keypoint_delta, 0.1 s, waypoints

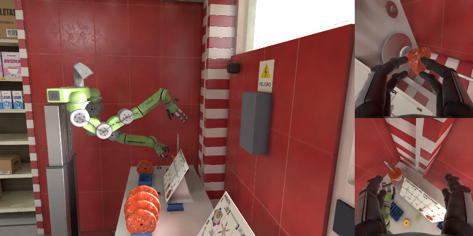R 11 311 1759, 45 77 46, 71 0 -70, 126, tips 18 -74 147, 18 74 147, -18 74 147, -18 -74 147. L -90 661 1937, 45 62 65, 28 -79 55, 25, tips 19 20 147, 18 -20 147, -18 -21 147, -18 21 146. Base. Camera 864, 0 17 98, 100 -1 0

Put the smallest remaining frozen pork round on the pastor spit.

R500500500500500500500500500t500500500i500500500m500500500r500500500 L457468516462555475470533461t500500500m500501500r500500500 B500500500
